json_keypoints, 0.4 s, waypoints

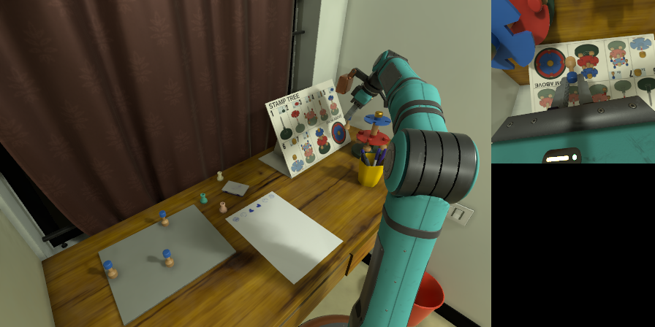R 395 -641 185, 44 -2 -90, 4 100 0, 17. Camera 119 359 617, 52 -64 -56, -79 -61 -4
{"arm": {"points": [342.0, -639.2, 292.7, 394.7, -659.6, 185.2, 396.2, -622.6, 185.3]}}

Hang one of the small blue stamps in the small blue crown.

{"arm": {"points": [316.0, -716.0, 293.1, 368.8, -728.5, 185.5, 369.8, -708.4, 185.6]}}
